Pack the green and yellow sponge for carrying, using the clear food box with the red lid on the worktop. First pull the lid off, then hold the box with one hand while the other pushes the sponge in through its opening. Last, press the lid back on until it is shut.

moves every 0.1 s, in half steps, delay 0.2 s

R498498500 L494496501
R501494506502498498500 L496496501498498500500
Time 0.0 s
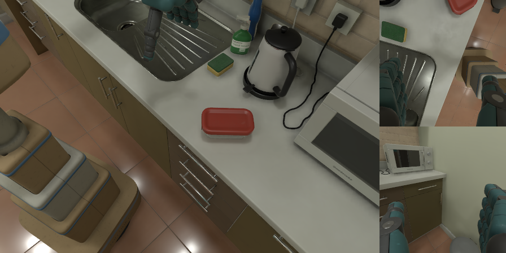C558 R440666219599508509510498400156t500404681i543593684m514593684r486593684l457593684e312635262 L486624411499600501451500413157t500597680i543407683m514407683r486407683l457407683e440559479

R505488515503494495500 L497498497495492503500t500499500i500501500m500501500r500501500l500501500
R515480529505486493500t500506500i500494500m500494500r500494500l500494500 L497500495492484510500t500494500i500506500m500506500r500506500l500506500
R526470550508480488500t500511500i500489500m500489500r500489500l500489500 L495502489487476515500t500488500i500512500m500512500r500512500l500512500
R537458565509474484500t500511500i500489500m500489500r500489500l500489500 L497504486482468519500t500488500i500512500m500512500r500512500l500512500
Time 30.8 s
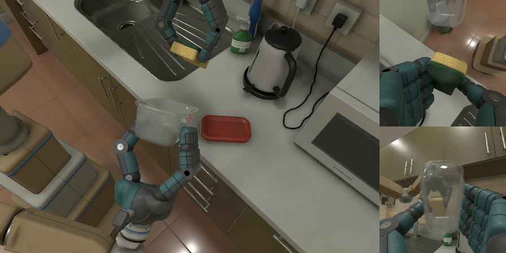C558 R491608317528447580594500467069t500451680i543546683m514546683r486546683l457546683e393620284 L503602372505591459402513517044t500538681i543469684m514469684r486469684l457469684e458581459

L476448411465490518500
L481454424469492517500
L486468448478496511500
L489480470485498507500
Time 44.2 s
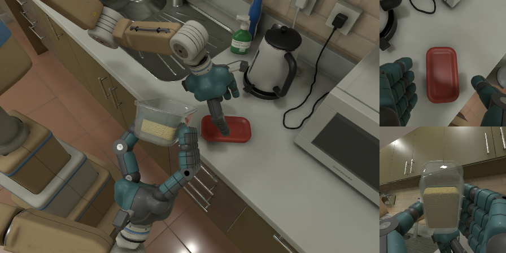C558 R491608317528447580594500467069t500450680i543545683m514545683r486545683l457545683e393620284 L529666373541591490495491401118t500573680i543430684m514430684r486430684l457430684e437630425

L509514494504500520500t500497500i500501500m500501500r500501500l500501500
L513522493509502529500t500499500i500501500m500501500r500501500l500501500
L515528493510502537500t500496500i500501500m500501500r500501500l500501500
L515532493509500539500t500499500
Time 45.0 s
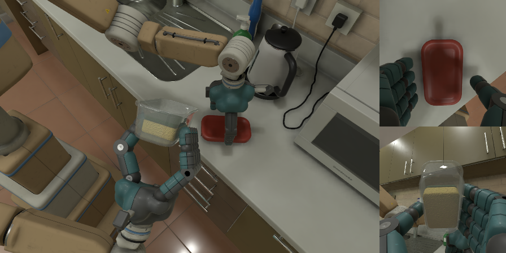C558 R491608317528447580594500467069t500450680i543545683m514545683r486545683l457545683e393621284 L534679371499600499498499400114t500571680i543431684m514431684r486431684l457431684e458615405

L494524501
L496514499t500497500i500502500m500502500r500502500l500502500
L496506499t500491500i500508500m500508500r500508500l500508500
Lt500488500i500512500m500512500r500512500l500512500
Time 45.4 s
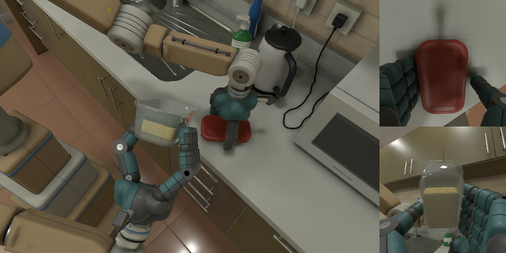C558 R490608317528447580594500467069t500450680i543545683m514545683r486545683l457545683e393621284 L534685371495600500498500400114t500571680i543432684m514432684r486432684l457432684e460614402

Lt500488500i500512500m500512500r500512500l500512500
Lt500488500i500512500m500512500r500512500l500512500
Lt500498500i500501500m500501500r500501500l500501500
Lt500490500i500503500m500503500r500503500l500503500
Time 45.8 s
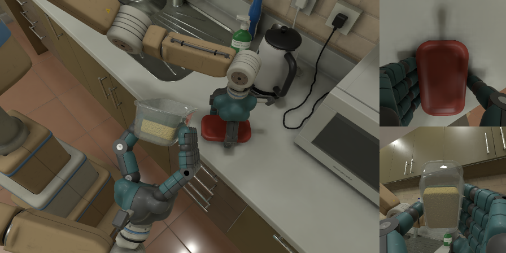C558 R491608317528447580594500467069t500450680i543545683m514545683r486545683l457545683e393621284 L534685372496600501498501400095t500562680i543441683m514441683r486441683l457441683e460614402

Lt500481499i500506500m500506500r500506500l500506500
Lt500477498i500509500m500509500r500509500l500509500
hold
Lt500477498i500513500m500513500r500513500l500513500
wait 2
L494494499
L493484497
L491462498494504501500
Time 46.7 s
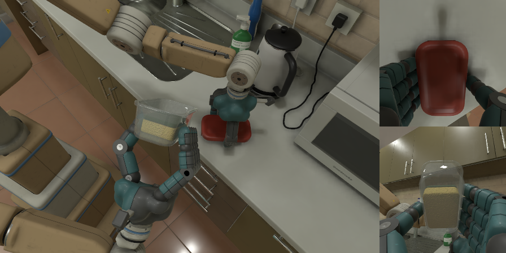C558 R491608317528447580594500467069t500450680i543545683m514545683r486545683l457545683e393621284 L534685371497600501498501400092t500559680i543441683m514441683r486441683l457441683e460614402

L489440498492508500500
L484420493484518500500
L481406488478526501500
L474398485471534500500
